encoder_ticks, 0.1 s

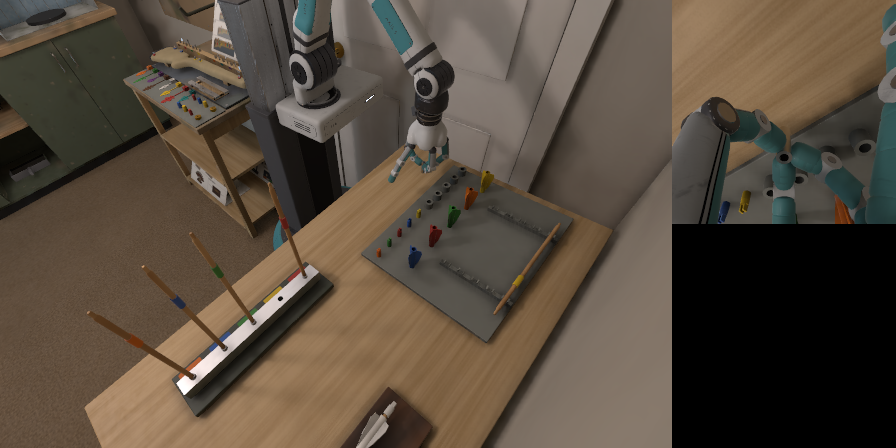R joints 3 12 125 -1 44 1, 476 -24 64, -1 -1 -100, 100 -6 -1, 8, tips 0 -12 133, 100 -32 139, 7 9 133, -7 10 133, -100 -32 139. Torso joints 580. Base. Camera 837 -693 718, -49 42 -76, 74 66 -11
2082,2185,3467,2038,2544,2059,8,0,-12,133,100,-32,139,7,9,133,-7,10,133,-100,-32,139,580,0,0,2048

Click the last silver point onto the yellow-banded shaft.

2045,2171,3525,2045,2500,2091,0,0,-8,131,97,-31,141,5,6,131,-5,8,131,-97,-31,141,580,0,0,2048
